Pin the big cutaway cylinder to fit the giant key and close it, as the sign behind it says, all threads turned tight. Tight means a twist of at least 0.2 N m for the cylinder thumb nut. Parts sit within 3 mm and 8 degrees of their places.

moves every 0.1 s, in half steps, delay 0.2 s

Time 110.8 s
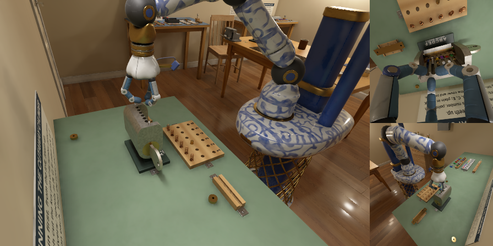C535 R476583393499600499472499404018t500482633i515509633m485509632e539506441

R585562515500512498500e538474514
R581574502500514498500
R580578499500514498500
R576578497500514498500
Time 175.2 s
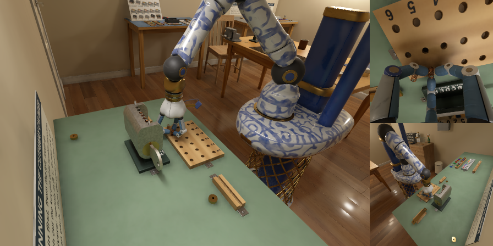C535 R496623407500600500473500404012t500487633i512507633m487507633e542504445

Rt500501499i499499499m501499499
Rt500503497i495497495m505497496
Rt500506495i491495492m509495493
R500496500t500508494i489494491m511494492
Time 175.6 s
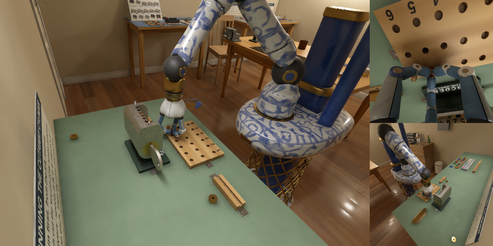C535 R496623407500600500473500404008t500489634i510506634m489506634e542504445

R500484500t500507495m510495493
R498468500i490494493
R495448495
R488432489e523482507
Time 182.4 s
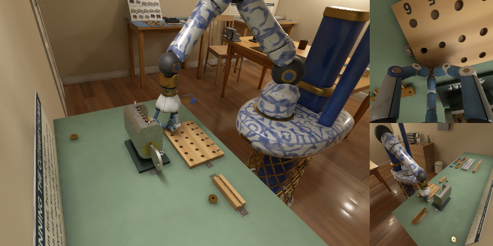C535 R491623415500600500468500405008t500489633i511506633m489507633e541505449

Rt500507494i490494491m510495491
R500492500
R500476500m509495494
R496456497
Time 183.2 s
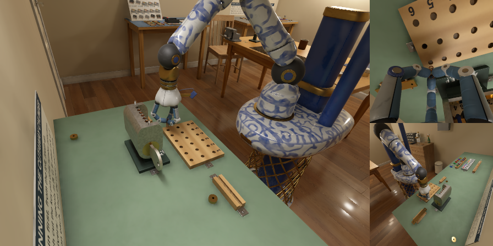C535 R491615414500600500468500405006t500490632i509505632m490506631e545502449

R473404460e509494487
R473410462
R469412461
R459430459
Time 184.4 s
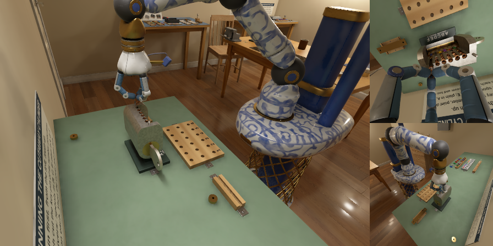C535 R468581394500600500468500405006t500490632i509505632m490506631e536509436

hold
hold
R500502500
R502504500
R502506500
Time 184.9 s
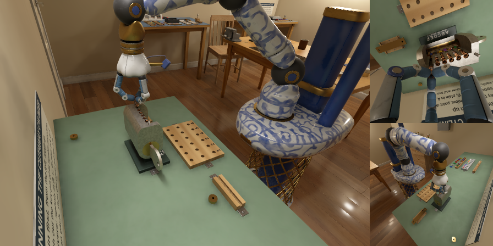C535 R468583394500600500468500405006t500490632i509505632m490506631e536509436

R500508500
R500510500
R500510500
R500510500
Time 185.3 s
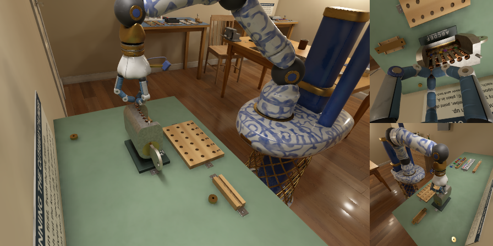C535 R468584394500600500468500405006t500490632i509505632m490506631e536509436

R500510500
R500510500
R500508500t500505497i493495495m507496496
R500506500t500502499i497498499m502499499
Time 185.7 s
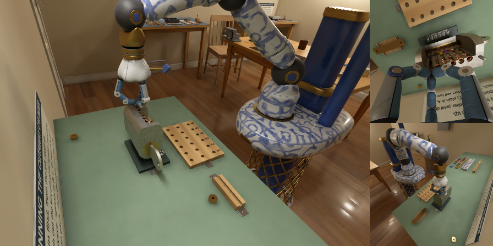C535 R468586394500600500468500405006t500490632i509505632m490506631e536510436

R500504500t500499500i501500500m499500500
R500502500t500499500i501501500m499501500
R500502500t500498499i501501499m499501499
Rt500498499i502501499m498501499
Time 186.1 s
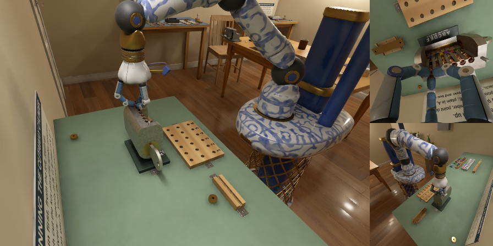C535 R468588394500600500468500405008t500488632i510506633m489506632e535510436

Rt500496500i503502500m497502500
Ri503502500
Rm499501501
Rt500498501m499500501
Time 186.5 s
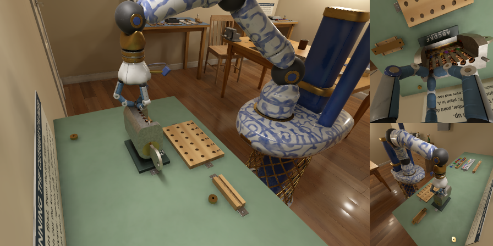C535 R468588394500600500468500405014t500485632i513507632m486508632e535510436

Ri501501501
R500498500
R500482500
R500468502t500498500i503501500m498502500
R499464516t500492500i507504500m493504500
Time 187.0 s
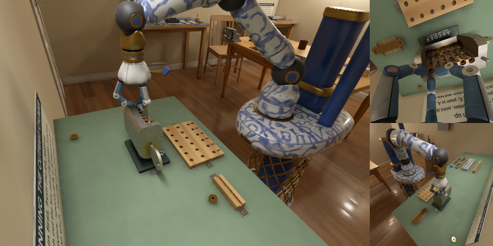C535 R468587394500600500468500405018t500483633i515509633m485508633e536510436

R497470536t500487500i512507500m489507500
R495480568t500485504i514508504m486508504
R492488594500502498500t500490503i510506504m490506504e513490549
R491496606500504498500e512494553
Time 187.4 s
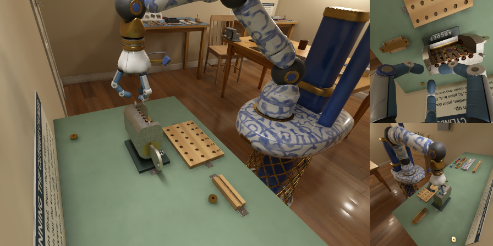C535 R467581399500600500468500405038t500473633i523513633m477513633e537508438

R490506602500508500500t500499500e511496547
R492520582502516500500
R494536560502524500500
R496550540500532500500
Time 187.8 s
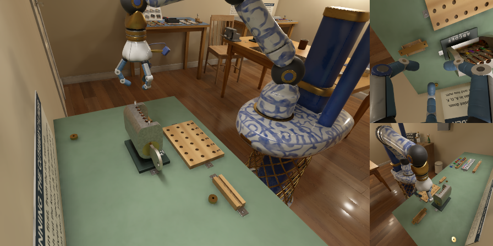C535 R465581420500600500464500407054t500465636i530518637m470518636e540506448

R499556528500536500500
R498560520502538500500
R498560518502538500500
R498560520500538500500
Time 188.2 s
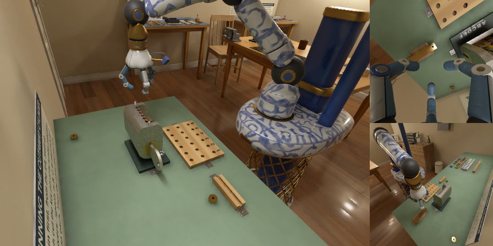C535 R465592428500600500443500418054t500466636i531518637m470518636e540507452

R498558520500536500500
R498558518500536500500
R499552516500534500500
R499540514500526502500
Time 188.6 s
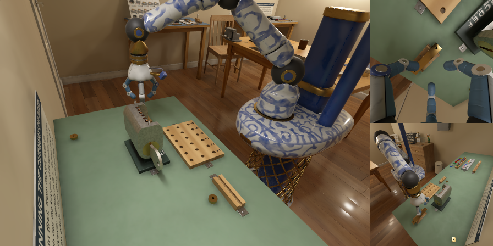C535 R464605432501600500423501437054t500466636i531518637m470518636e537510452

R498526510500516502500
R501514504500508500500
R500506502
hold
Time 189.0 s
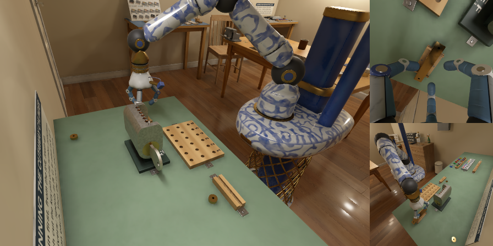C535 R464612435500600500413500451054t500466636i531518637m470518636e535513452

hold
hold
R493514505500502500500
R488530510e484522509
R483546513e477532512
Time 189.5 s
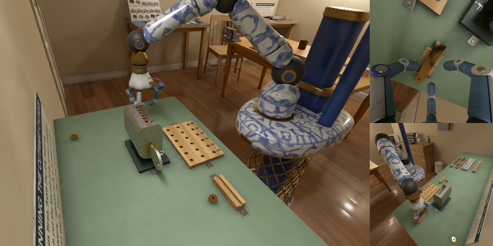C535 R464613435501600500413500451054t500466636i531518637m470518636e535513452

R483552513502500502500e476536508
R488550510e481530502
R493538503
R500522502
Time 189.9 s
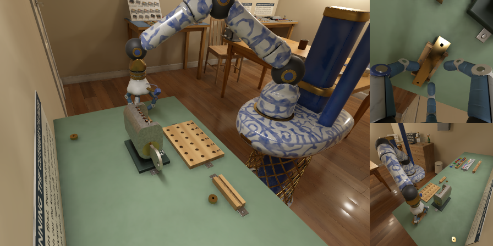C535 R461621438501600500412501452054t500466636i531518637m470518636e530520454

R500510500
hold
hold
hold
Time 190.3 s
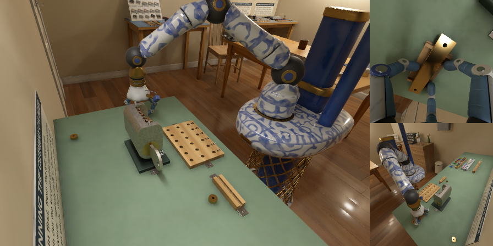C535 R460627438500600500412500452054t500466636i531518637m470518636e528522454

R502502500498500500500t500504497i496498496m504497496
R504504501
R504506501t500503498i499499499m501499499
R502506500i498499500m502499500
R500506500t500498501i499499499m501500499
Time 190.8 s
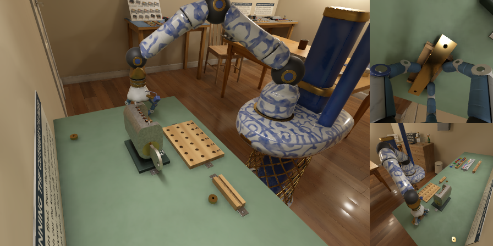C535 R461628438500600500412500452046t500469633i527516633m473515633e528523454

Ri500500499m500500499
Rt500502499i496498497m504498497
Rt500504499i497498500m503498500
Rt500504499i496497500m504498500
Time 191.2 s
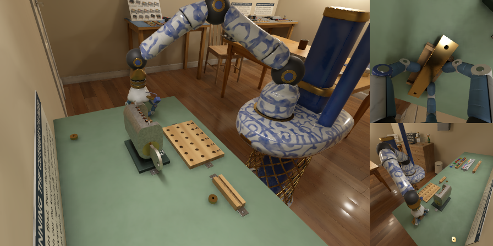C535 R461629438500600500412500452046t500468634i527515633m473515633e528523455

Ri496498501m503498501
Ri496498500m504498500
Ri501500500m504497500
Rm504497500
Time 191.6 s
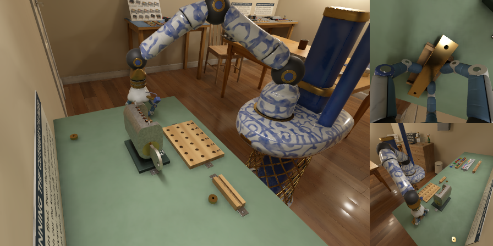C535 R461629438500600500412500452038t500471633i522513633m477513633e528523455

Ri502500500m504497500
Ri499499499m501499499
Rt500504499i495497498m503497498
Rt500506497i492496496m506496495
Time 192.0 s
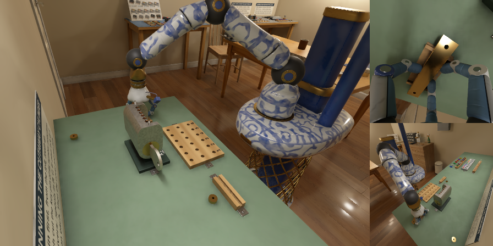C535 R461629438500600500412500452036t500471633i523513633m481512633e528523455

R500496500t500508497i492495496m508494495
R500482500i495496497
R500466498t500509496i497495498
R500452498m503494498
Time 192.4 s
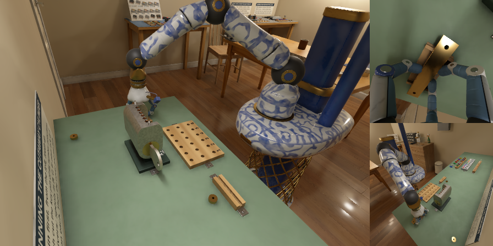C535 R461628438500600500412500452029t500472633i517512631m485511631e528523454

R501440496t500508496i498495499m502494498
R502422488i496496498m504495497
R506408479
R508398471
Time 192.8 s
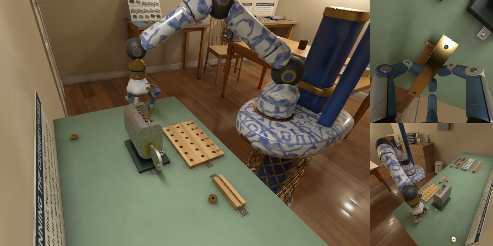C535 R461618437500600500412500452028t500472633i517512631m485511631e531519454

R506396469
R507392467
R512396462e524472482
R517416444e518476479
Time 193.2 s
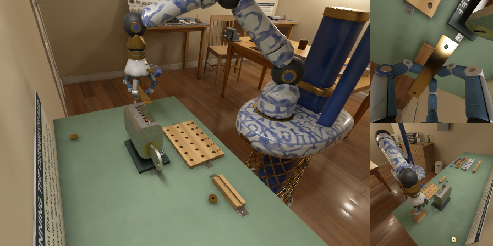C535 R462596431499600500412499452027t500473633i516512631m486512631e537510450

R523438427
R528466408
R534490399
R537504397
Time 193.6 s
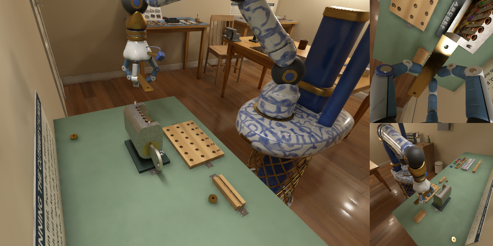C535 R466580418500600500412499452027t500473633i515512631m486512631e542504445

R537506397
R533508407
R526508421
R518514449
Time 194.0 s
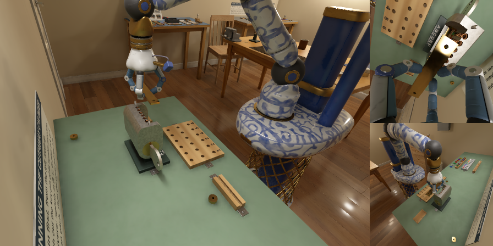C535 R473581396500600500412500452027t500473633i515512631m486512631e543502436

R509520473
R504516491
R500508498
hold
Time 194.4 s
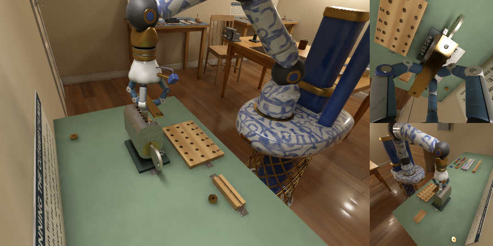C535 R476585387500600500412500452027t500473633i515512631m486512631e543503431

hold
hold
R487498493
R472498484500498500500
R471504484498498498500
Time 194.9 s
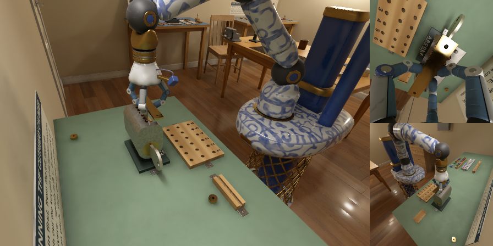C535 R476585387500600499412500452027t500473633i515512631m486512631e542503431

R482504488
R491502496
hold
hold
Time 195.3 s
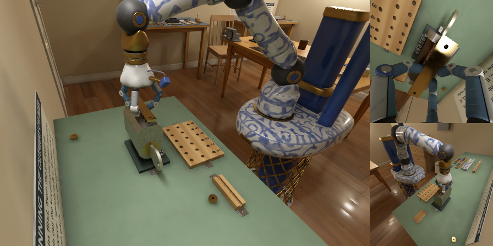C535 R471586384501600499413500451027t500473633i515512631m486512631e538507428

hold
Ri498495498m502494498
R500502500e497504506
R500508500
R500510500
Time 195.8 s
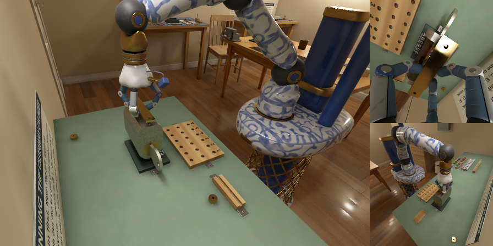C535 R471586384501600499413500451027t500473633i515512631m486512631e538508428

R502510500
R502510500
R500508500i497496498m503495497
R500504500
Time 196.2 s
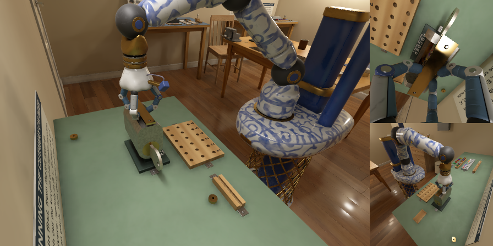C535 R471589384501600499413500451027t500473633i515512631m486512631e537509429

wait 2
Rt500504498i499498499m502497499
Rt500499500i500500501m500499500
Ri501500500m499500500
Rt500499500i502501500m498501500
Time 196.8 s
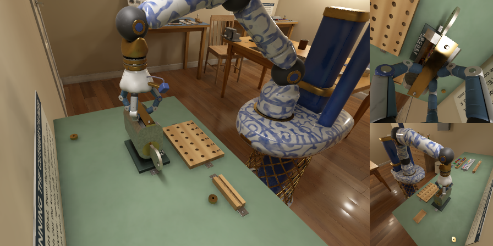C535 R471590384501600499413500451027t500472633i515512630m486512631e537509429

Rt500498500i503501500m497501500
Rt500498499i503501500m497501500
Rt500494501i509504502m488505502
R500496500t500496501i510504502m489504502
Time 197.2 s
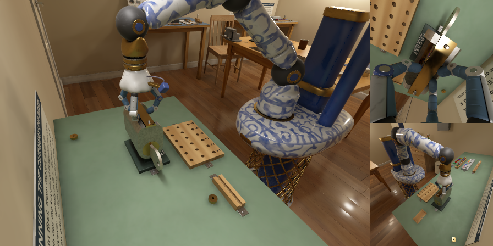C535 R471589384501600499413500451031t500470634i517513631m485513631e537509429

R500482500t500499500i508503502m490503502
R500466500502498502500t500504498i502499500m497499501
R505454495502490502500t500503499i497497499m502497499
R516452489502482502500t500504499i494495497m506496497
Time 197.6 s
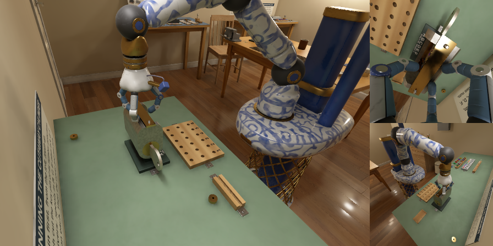C535 R471588384501600499413500451048t500466634i526517633m474516633e537509429

R538468471502474500500t500500501i500499500m501500500
R560486455502468500500t500502499i498499500m502499500
R577496440500464500500t500500499i502502502m498501502
R586498433500464500500t500499500i499500500m501499500
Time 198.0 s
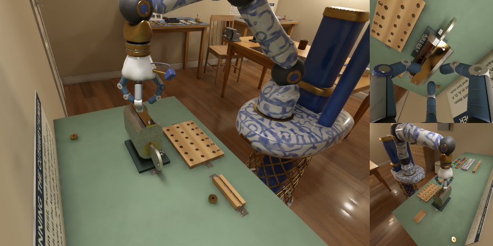C535 R475579381499600500419499441039t500470633i523513631m477513631e541505428

R589502432500466498500t500501500i502501500m499501500e525482487
R587514431500466498500e517488485
R579534438500466498500e509496483
R577554442498464500500
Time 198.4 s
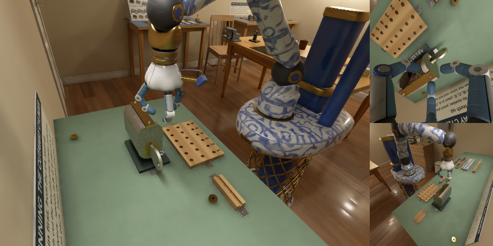C535 R492579367499600500437500422041t500469633i523514632m476514632e548500425

R567568448498466500500
R563578451498466498500
R560582453500466498500
R560582455500464500500
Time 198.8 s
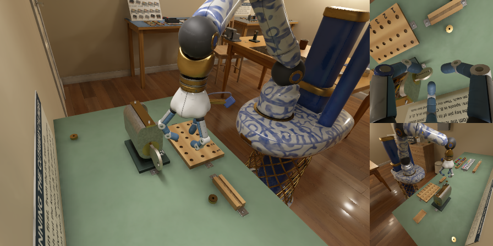C535 R508590354499600500459500409042t500471632i525515632m475515632e548500420

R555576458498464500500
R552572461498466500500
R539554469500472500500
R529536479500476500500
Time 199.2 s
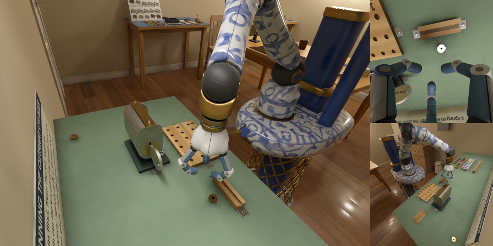C535 R521607345500600500484500401042t500471632i525515632m475515632e545505412

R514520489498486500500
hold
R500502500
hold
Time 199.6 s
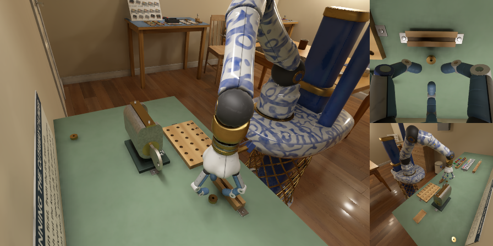C535 R527616340500600500500500400042t500471632i525515632m475515632e543509407

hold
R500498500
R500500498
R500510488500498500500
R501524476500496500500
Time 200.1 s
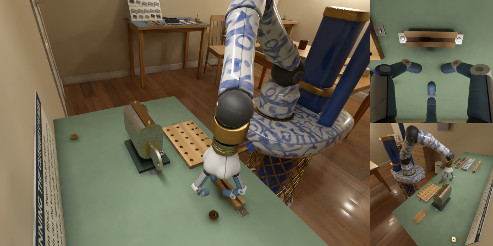C535 R527616340500600499500499400042t500471632i525515632m475515632e543509407

R502540468500496500500e482538468
R502550468500496500500
R502548480
R500538492
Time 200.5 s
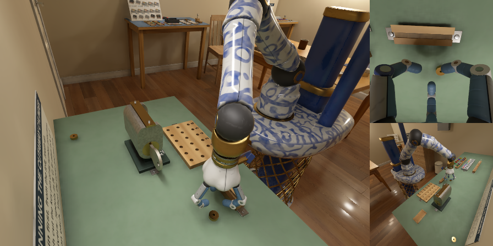C535 R527622335500600500503500400042t500471632i525515632m475515632e540514403

R500522500
R500510502
hold
hold
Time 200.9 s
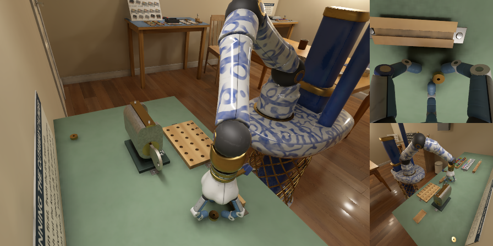C535 R527629333500600500504500400042t500471632i525515632m475515632e538519399

hold
R500486500
R500470498
R500450492500498500500
R499440484
